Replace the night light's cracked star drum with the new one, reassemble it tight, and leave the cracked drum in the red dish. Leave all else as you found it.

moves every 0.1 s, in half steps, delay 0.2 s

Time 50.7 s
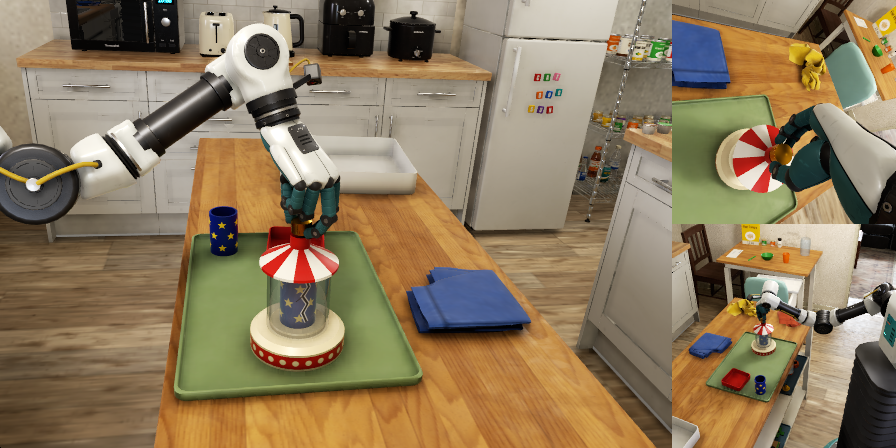C524 R492581433485599509585517450022t516529624i523566625m506567625r490541565l479539559e411566419

R497494503500392500500t499511497m500495498
R498496505500392500500t499512496i499496499m500494498r500500497l501500497
R498496505502392499500r500500497
R497496503502392499500t499513496l500500498
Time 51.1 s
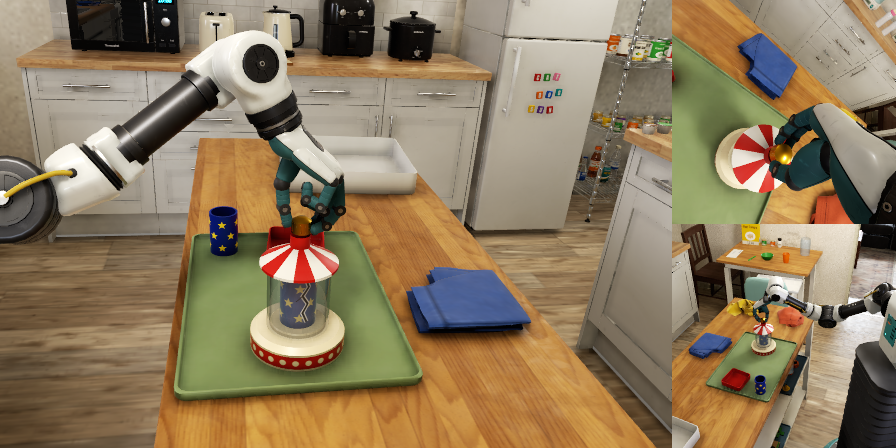C524 R492581433483598494595518525021t516529624i524565625m506566625r491540562l479539556e410566405

R497494503500392500500i500498499r499500497l500500498
R497494503501392502500
R498494505501394502500
R496496506500398500500i500498500r500501499l500501499
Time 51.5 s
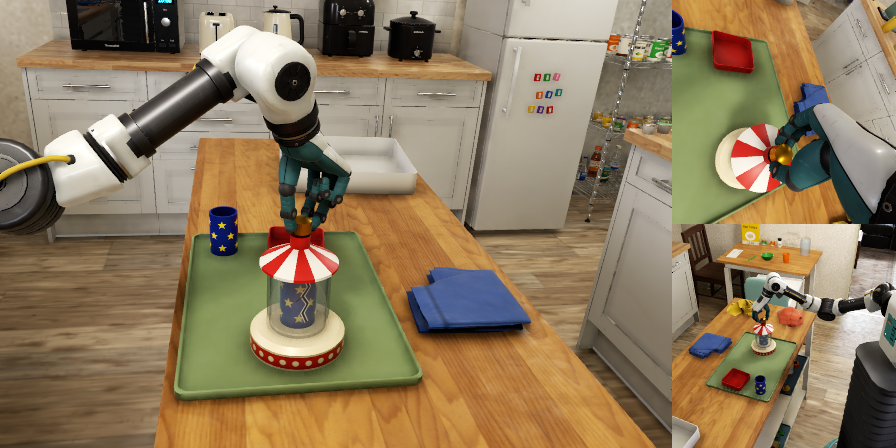C524 R492581433492598484550518585021t516529624i523564624m507566625r490540559l479539553e414560399

R495496504502408499500
R495494504503442501500
Rt498512496r500501499l500501499
hold
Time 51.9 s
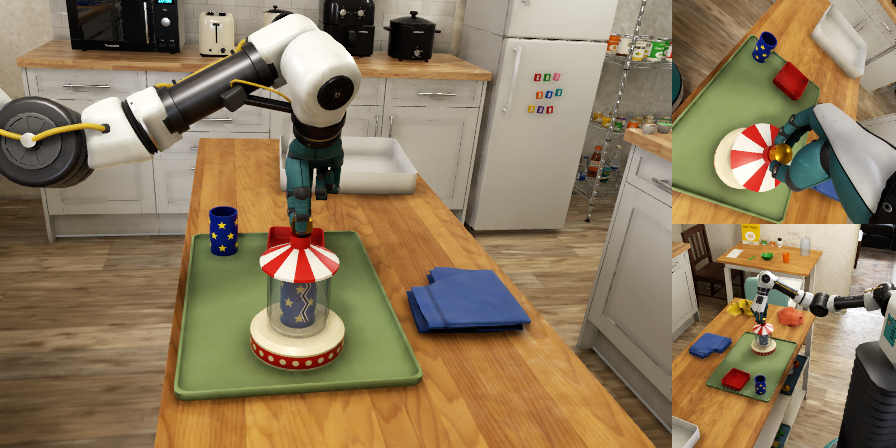C524 R492581433504598483485517597020t516530624i524564625m507566625r490541557l479540552e421550409

R495496504
Rt498512497r500501499l500501499
R496492506
R496490506
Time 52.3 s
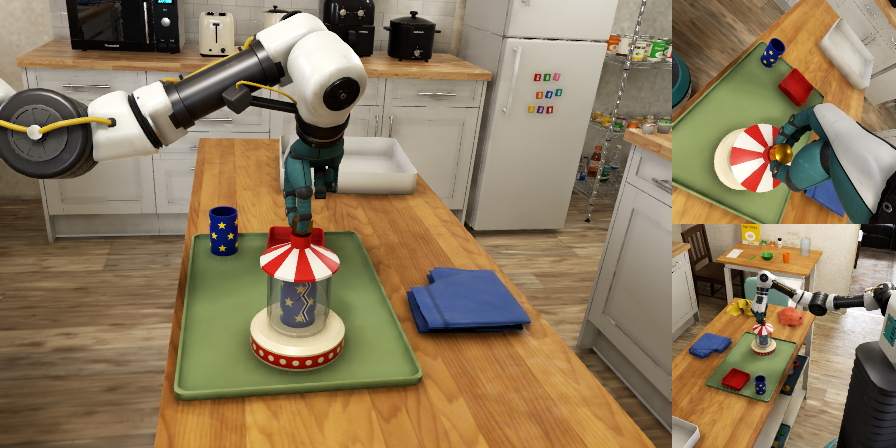C524 R492581433504599483481517597020t516530623i524564625m507566625r490541557l478541551e422548411

R497488503
R497486503
R497484503i499496499m499492497r499501500
R494484502
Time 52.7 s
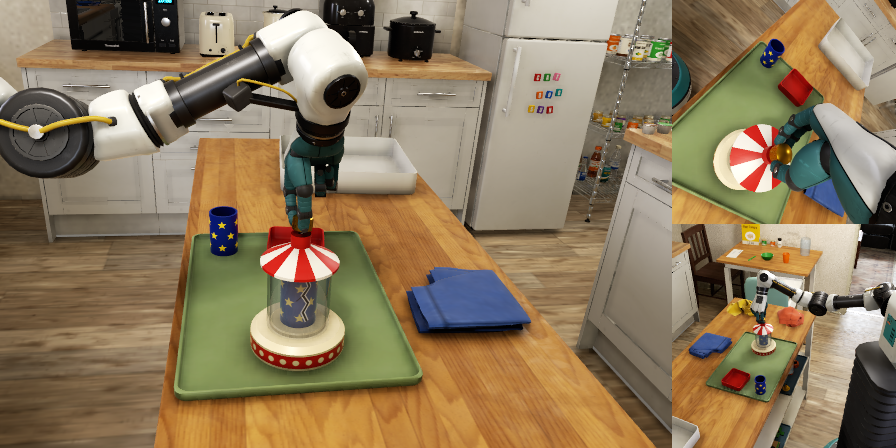C524 R492580433504599483481517597020t515530624i524564625m507566625r490542556l478542551e422548411

Rt500507499i500498500m500493498
hold
Rt500508498m500493498
R496494500t501510497i499497499
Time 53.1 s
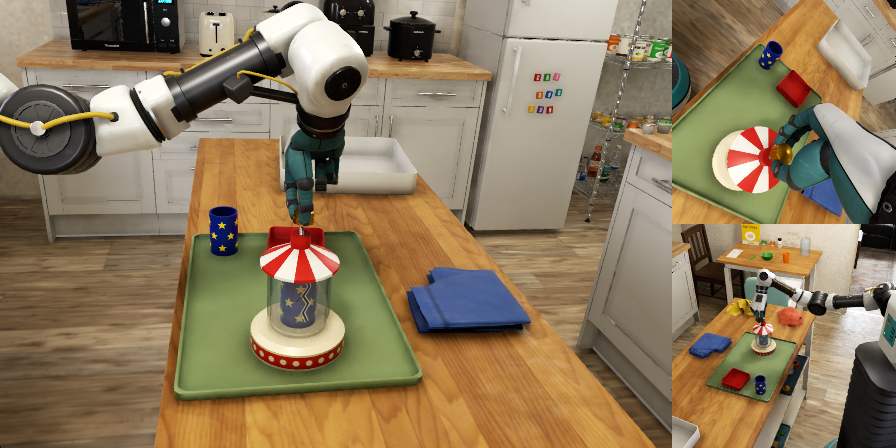C524 R492578434504599483481517597020t514530624i524564625m506566625r490543556l478542550e422547411

Rt501512497i499496499m499492497
Rt501512497m499491497
hold
R494494501
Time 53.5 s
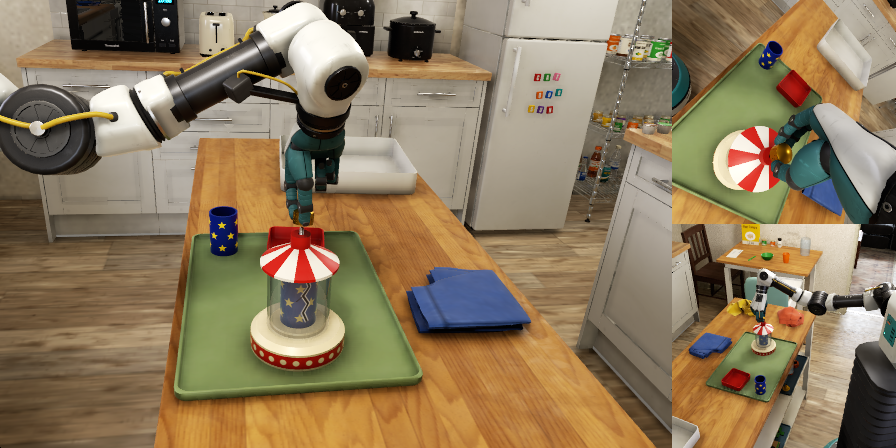C524 R492578434504599483482517597019t514531624i524564625m506567626r490543556l478542550e422547411

hold
hold
R496494500
R496484500
R496476500500502500500
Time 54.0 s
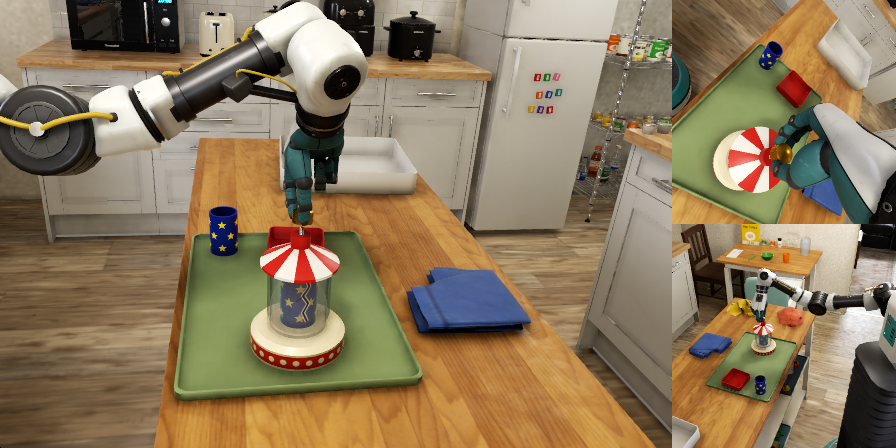C524 R492578434504599483482517597019t514531624i524564625m506566626r490543556l478542550e422547411

R492476497500514500500
R485482491500528500500
R480490484502544499500
R477494482504558498500
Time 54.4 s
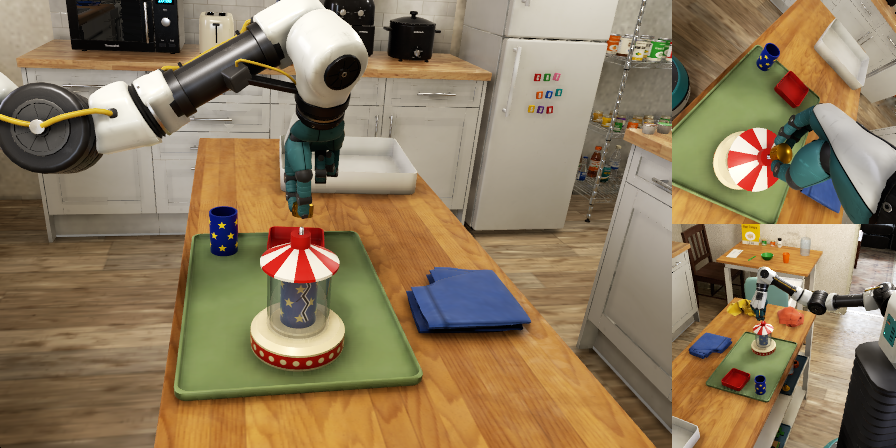C524 R492575434503599483486517597019t514531624i524564625m506566626r490543556l478542550e422547410

R474498481504564498500
R472500481504566500500
R473504483504566500500
R475508482504568498500
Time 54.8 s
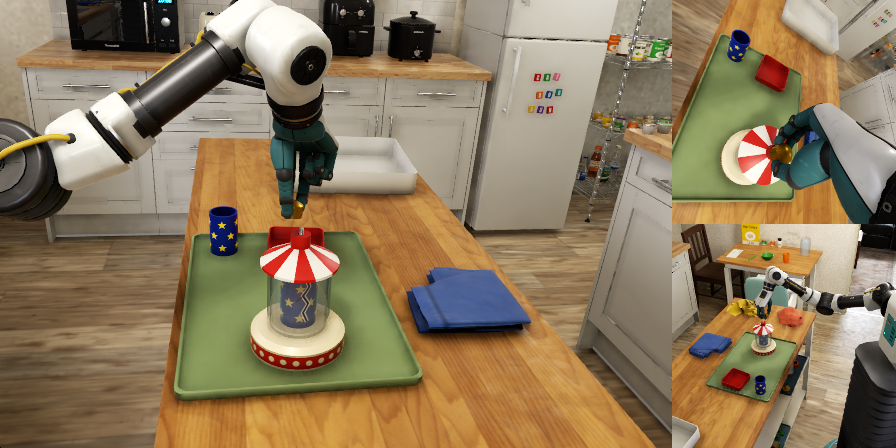C524 R487574430498599484523516596019t514531624i524564625m506566626r490543556l478542550e416554393

R475510482504566498500
R472512481504566498500
R474516481504568498500
R474520481504566498500
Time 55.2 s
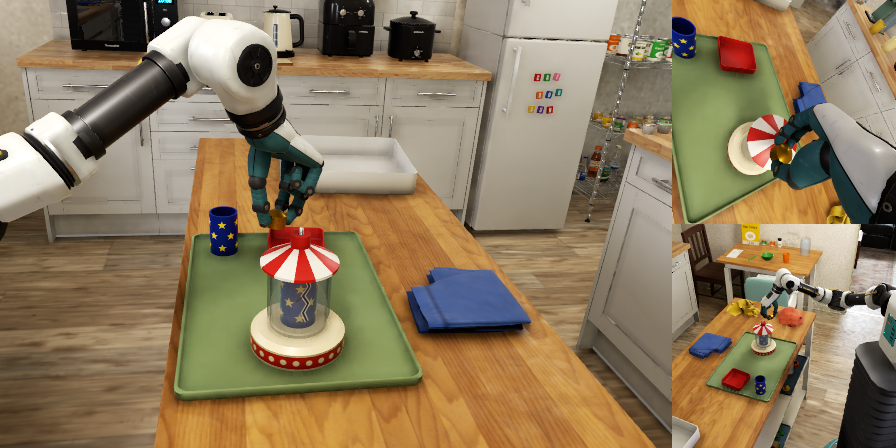C524 R482576426492599490565513575019t514531624i524564625m506566626r490543556l478542550e408555375

R475524482501566497500
R475528482501566497500
R475536482501568497500
R474542481501568497500
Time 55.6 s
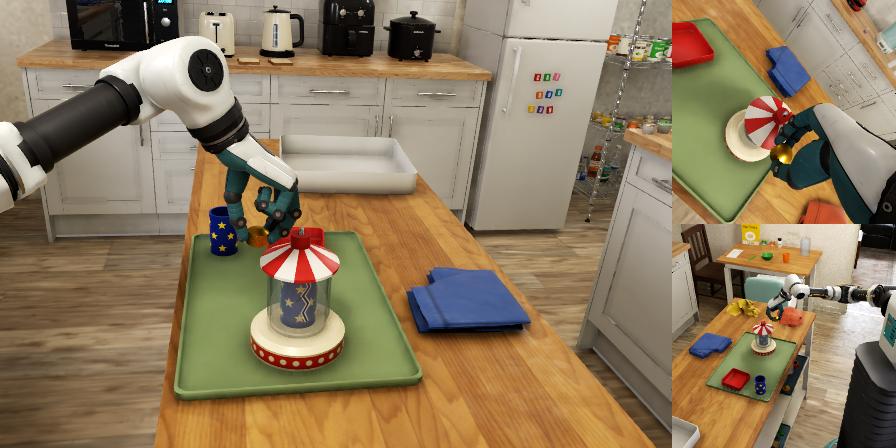C524 R477581422490599496593510536019t514531624i524564625m506566626r490543556l478542550e401552363

R475552482501566497500
R475562482499566498500t502511497
R476580484499562498500
R478596485497556499500
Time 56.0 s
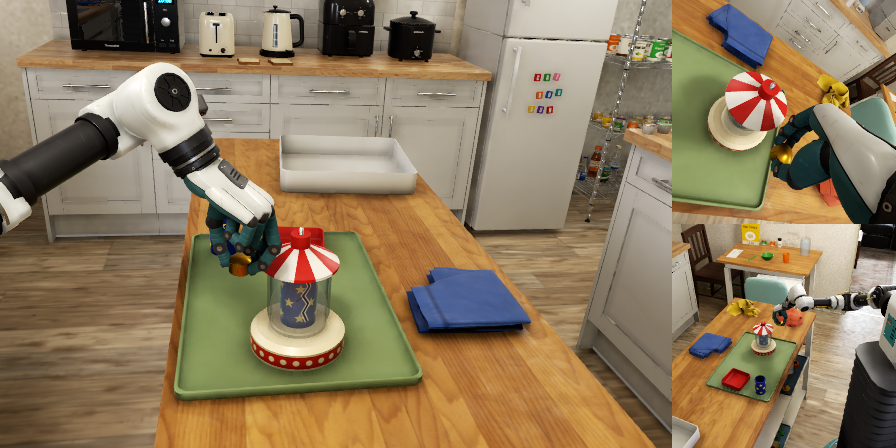C524 R472591418492600502599508489019t514531624i524564625m506566626r490543556l478542550e395563366

R483604490497542499500
R489596494497526499500
R493574499500514500500t500509497m500493497
R496546500500506500500t500511497m500492497
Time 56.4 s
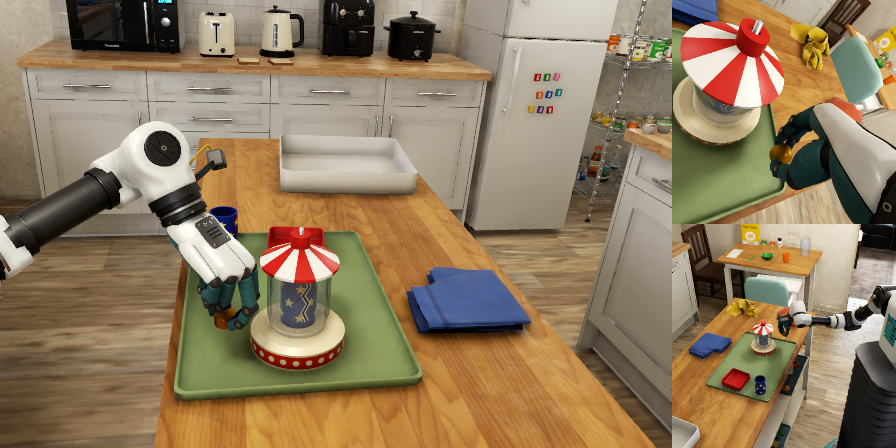C524 R468610415494600504587507451019t515531624i524564625m506566626r490543556l478542550e385581380

R498520501
Rt499507498i499498499m501494498
hold
hold
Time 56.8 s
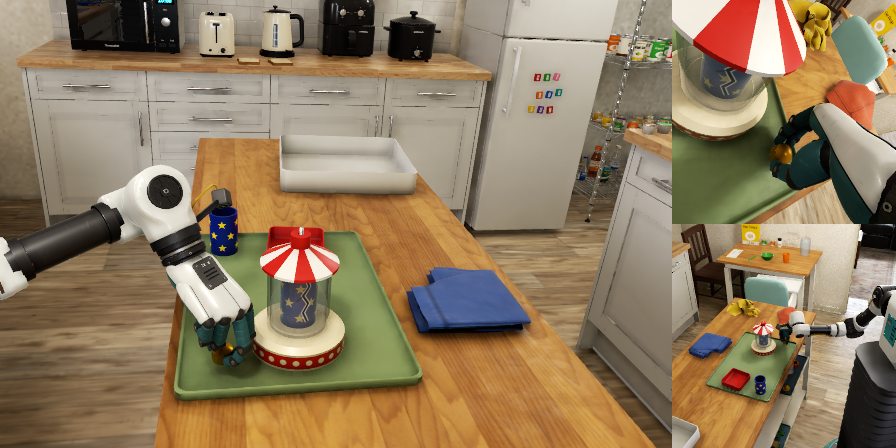C524 R467622414495600504584507446019t515531624i524564625m506566625r490543556l478542550e380586385

hold
hold
R501498502
R503498501
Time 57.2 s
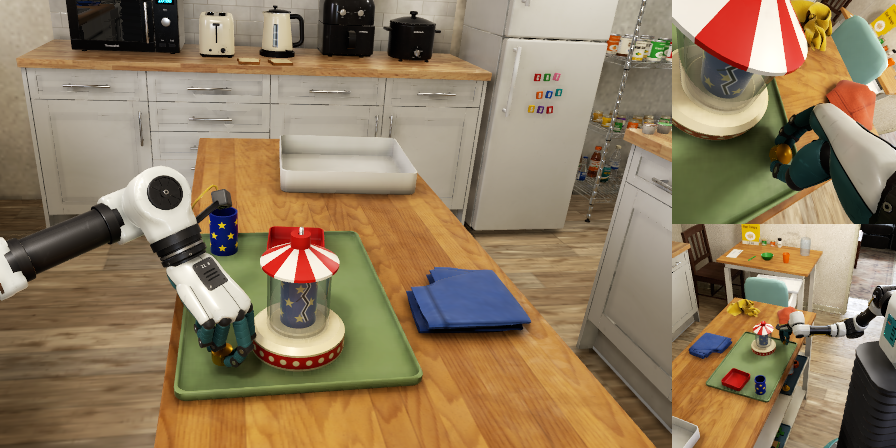C524 R468622414495600504584506446020t515530624i523564625m507566625r490543556l478542550e380586385

hold
hold
hold
R498502501
R499508503
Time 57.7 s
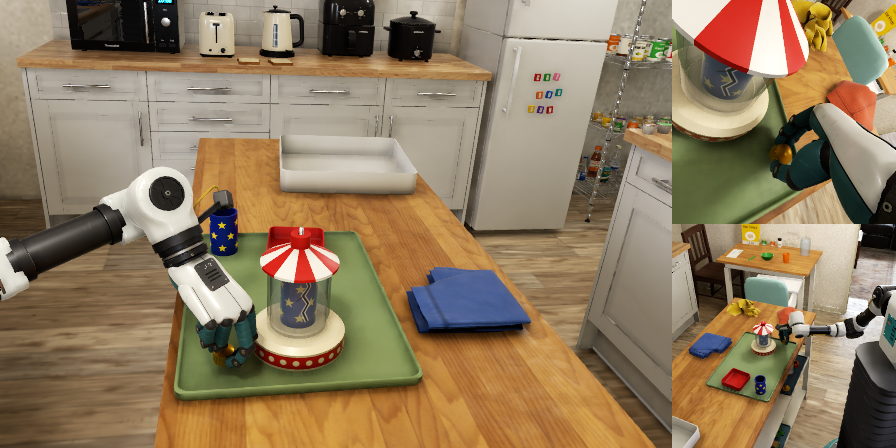C524 R468622414495600504584507446020t515530624i523564625m507566625r490543556l478542550e380586385

R497516503
R498516501
R498516501t500510497i500497499m499493497
R498512501t500508498m499494498
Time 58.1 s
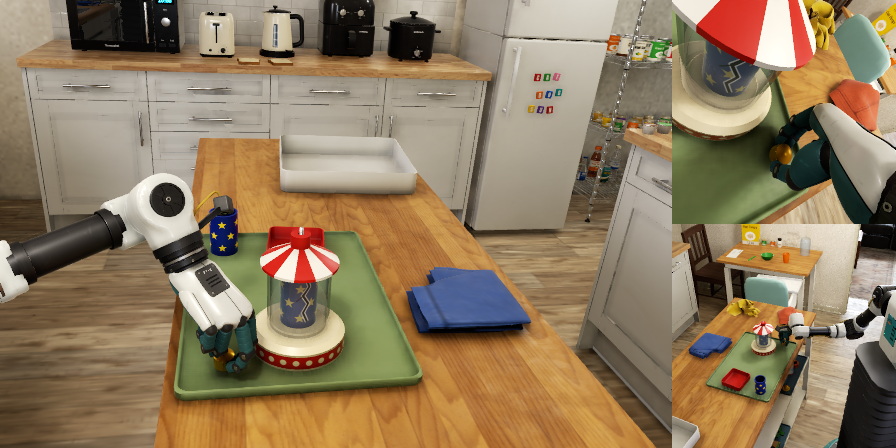C524 R468625414495600504584507446020t515530624i523564625m507566625r490543556l478542550e380586386

R499508503t500503500i500499500m500498500
R498502501t500499500i500501500m501501500
R498496501t500497500i500504500m501504500
R498492501t500495500i500506500m500506500
